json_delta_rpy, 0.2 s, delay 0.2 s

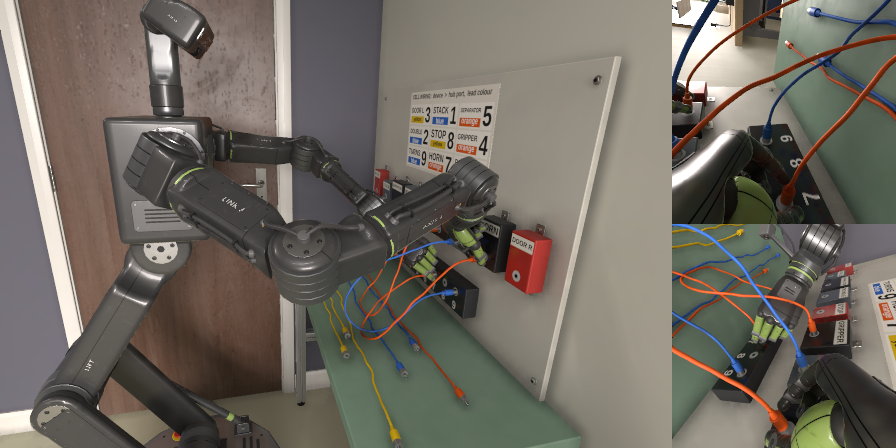R 620 -280 224, 56 -2 -83, 2 100 -1, 11, tips 15 28 124, 15 65 126, 6 44 74, -10 40 66, -24 38 60. L 625 -95 102, 70 0 -72, 0 100 0, 12, tips 15 -28 124, 15 -66 125, 6 -43 74, -10 -40 66, -22 -39 59. Base. Camera 175 -890 497, 23 93 -29, 97 -24 2

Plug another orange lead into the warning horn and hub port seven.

{"right": {"grip": 0.08, "thumb": {"thumb_x": -0.2, "thumb_y": 2.6, "thumb_z": -0.1}, "index": {"index_x": 0.0, "index_y": -3.9, "index_z": -0.1}, "little": {"little_x": 1.3, "little_y": 0.4, "little_z": 0.0}}}
